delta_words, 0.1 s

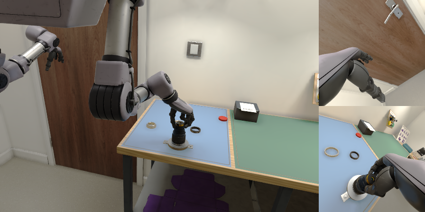R 110 443 824, -1 100 1, 97 1 25, 33, tips 14 21 125, 22 69 125, 5 69 125, -12 43 55, -28 40 50. L -551 292 1166, -25 94 24, -23 18 -96, 96, tips 15 12 123, 26 -105 124, 5 -106 125, -16 -106 122, -40 -102 103. Base. Camera 544, 2 40 92, 100 -5 0

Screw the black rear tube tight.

R away 1 cw 28 close 15t501513497i500495499m500494498r500500500l500500500 L right 0 tipaway 0
